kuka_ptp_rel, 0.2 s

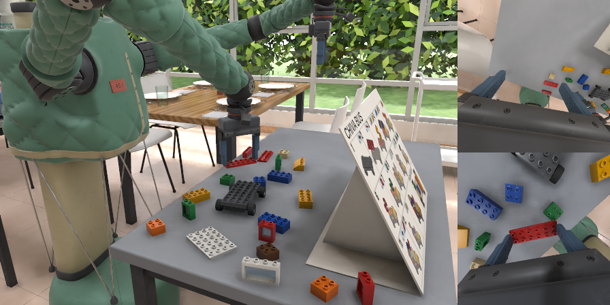R joints -59 141 50 127 -82 61 -53, 602 -138 801, 0 0 -100, -75 -66 0, 88. L joints 105 43 -88 97 -78 101 -124, 794 202 1051, 0 0 -100, 0 -100 0, 110. Torso joints 499. Base. Camera 874 -1083 1154, -29 90 -32, 95 30 -2

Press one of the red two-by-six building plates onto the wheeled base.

R: PTP_REL {A1 1.02, A2 -3.43, A3 -0.55, A4 0.07, A5 0.30, A6 1.36, A7 -10.88}
R: GRIP(77.0)
